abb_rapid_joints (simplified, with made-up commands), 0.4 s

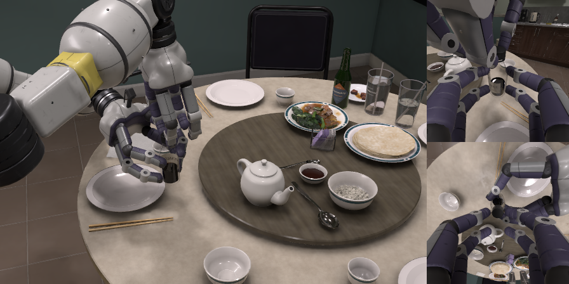R joints 107 11 -86 69 -85 99 132, 815 -45 1008, 14 -2 -99, -27 96 -6, 36, tips 29 -31 234, 29 31 235, -29 31 235, -29 -31 234. L joints 51 29 -50 115 -136 47 -72, 786 -53 913, 59 -75 -30, -79 -62 0, 38, tips 30 31 233, 29 -33 234, -29 -33 234, -29 32 234. Torso joints 469. Camera 776 -1160 1683, 10 84 -54, 99 -12 0
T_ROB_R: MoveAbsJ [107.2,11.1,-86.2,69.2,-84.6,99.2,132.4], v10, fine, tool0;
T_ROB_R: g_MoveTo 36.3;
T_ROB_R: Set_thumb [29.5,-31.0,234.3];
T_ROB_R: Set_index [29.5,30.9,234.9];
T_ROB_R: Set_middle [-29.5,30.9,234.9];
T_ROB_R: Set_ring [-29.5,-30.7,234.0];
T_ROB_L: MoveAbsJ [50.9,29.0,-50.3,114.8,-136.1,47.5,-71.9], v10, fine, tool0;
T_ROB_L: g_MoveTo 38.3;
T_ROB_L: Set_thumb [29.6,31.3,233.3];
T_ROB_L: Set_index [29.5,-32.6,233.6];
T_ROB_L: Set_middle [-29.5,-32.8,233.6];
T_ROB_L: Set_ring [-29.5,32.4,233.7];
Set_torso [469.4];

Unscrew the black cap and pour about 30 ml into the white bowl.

T_ROB_R: g_MoveTo 24.1;
T_ROB_R: Set_thumb [29.5,-25.1,234.7];
T_ROB_R: Set_index [29.5,23.6,235.0];
T_ROB_R: Set_middle [-29.5,23.6,235.0];
T_ROB_R: Set_ring [-29.5,-25.0,234.4];
T_ROB_L: MoveAbsJ [50.9,29.0,-50.3,114.9,-136.2,47.5,-71.9], v10, fine, tool0;
T_ROB_L: g_MoveTo 23.3;
T_ROB_L: Set_thumb [29.5,13.8,227.2];
T_ROB_L: Set_index [29.5,-4.9,223.6];
T_ROB_L: Set_middle [-29.5,-5.5,223.7];
T_ROB_L: Set_ring [-29.5,4.3,223.3];
